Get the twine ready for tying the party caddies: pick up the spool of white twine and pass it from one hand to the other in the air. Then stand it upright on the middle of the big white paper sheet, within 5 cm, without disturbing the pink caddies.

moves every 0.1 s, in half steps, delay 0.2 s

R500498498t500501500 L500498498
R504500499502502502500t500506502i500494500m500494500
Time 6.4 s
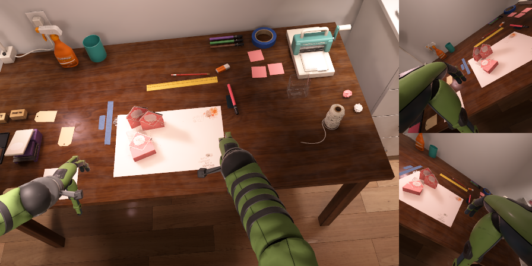C559 R503722354500600500495500600118t515472641i523610644m506610644e524624245 L394731345500600500505500400118t515527641i523390644m506390644e352625250

R513502503503504504500t500509502i500488500m500488500
R530506508506508507500t500509501i500488500m500488500
R548510514511512512500i500495500m500495500
R570516520516518517500t500504501i500497500m500497500
R587524527519522523500t500504501i500497500m500498500
R589524526519524523500t500501501i500498500
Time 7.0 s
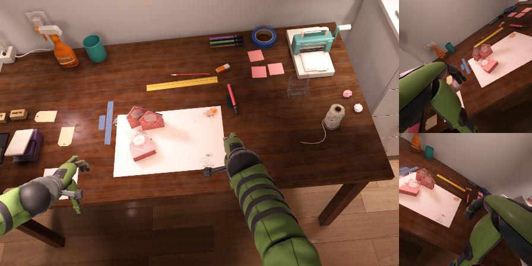C559 R508724356495600504500496600099t515484643i523598644m506598644e525624245 L394731345500600500505500400118t515527641i523390644m506390644e352625250

R579522524517520521500t500504500i500497500m500498500
R563516517513516516500t500511501i500492500m500496499
R554514515511514514500t500518502i499488500m500494500
R550512514511514512500t499495501i500504500m500501500
R548512514511514512500
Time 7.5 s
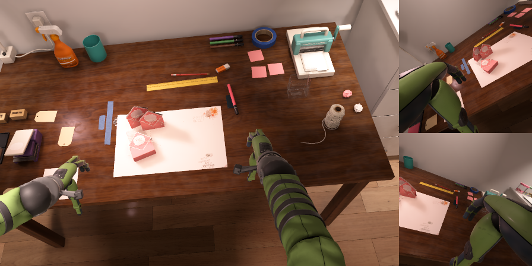C559 R522728362483597515514487598088t516491644i523592644m506594643e531627247 L394731345500600500505500400118t515527641i523390644m506390644e352625250

R548512514511514512500t500489498m500504500
R550514514511512514500
R550512514511514514500
R554514515513514514500
R570518522516520519500
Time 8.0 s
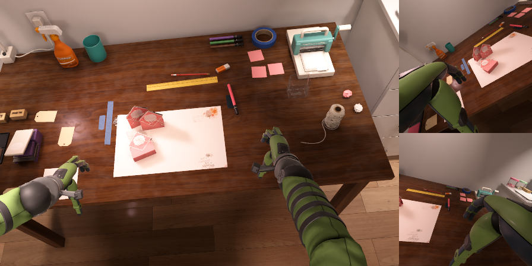C559 R532731366477594524525482595096t515485645i523596644m506596643e540632248 L394731345500600500505500400118t515527641i523390644m506390644e352625250

R585526527519522523500
R603530532522528528500
R609532534525530530500
R613532534525530530500
R614534535527530529500
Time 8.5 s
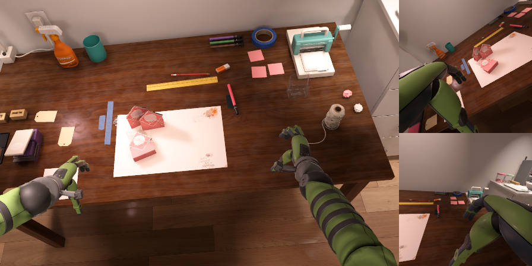C559 R546735372468587537540476589096t515485645i523596644m506596643e556643247 L394731345500600500505500400118t515527641i523390644m506390644e352625250

R612534536527530529500e588614492
R610536536527532531500e578618494
R610534536525532532500e569620496
R610536536525532530500e563626497
R610536536525532530500e555628499
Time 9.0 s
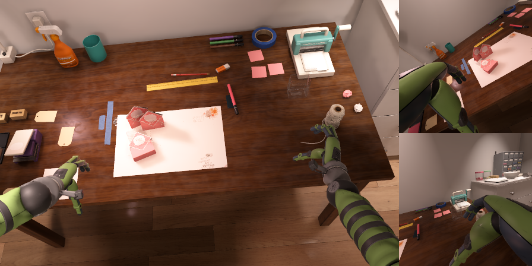C559 R569741381461571559563473573096t515485645i523596644m506596643e575665245 L394731345500600500505500400118t515527641i523390644m506390644e352625250

R608536537527532529500e546630507
R606538537527532529500e537630511
R602538540527532529500e528634517
R591546544525530530500
R578552551525530530500
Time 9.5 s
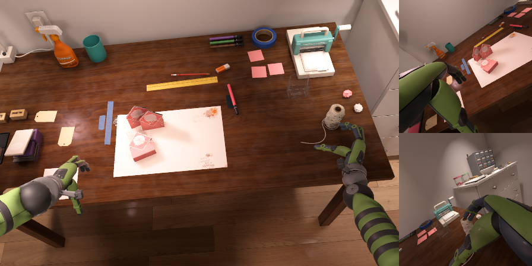C559 R592748390463551578582479553096t515485645i523596644m506596643e586690245 L394731345500600500505500400118t515527641i523390644m506390644e352625249

R559562557525530530500
R542568563525532530500
R523568563522528526500
R512562557519524523500
R503546542513518516500
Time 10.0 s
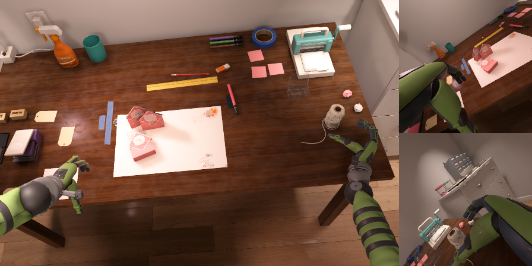C559 R608758402472529592595491531096t515485645i523596644m506596643e588718253 L394731345500600500505500400118t515527641i523390644m506390644e352625249

R500532529510514510500
R499516516505508505500
hold
hold
R498496498
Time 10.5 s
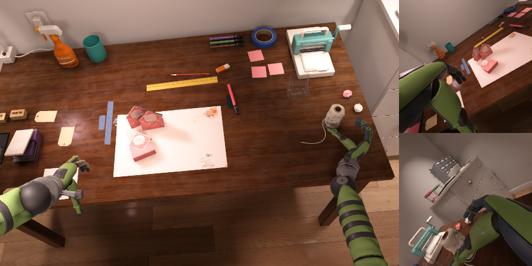C559 R611768411482518597598500518096t515485645i523596644m506596643e582734263 L394731345500600500505500400118t515527641i523390644m506390644e352625249

hold
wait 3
R497494496
hold
R497494496
hold
